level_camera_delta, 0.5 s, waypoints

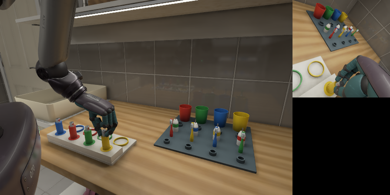R -138 255 477, 4 100 0, 100 -4 3, 8, tips 15 32 126, 22 55 126, 4 54 125, -10 40 66, -21 39 60. Base. Camera 351, -1 29 96, 100 3 0

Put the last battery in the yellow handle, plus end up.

R498504500500500501492t501513495i500500500m499506504r500500500l500500500 B500500500
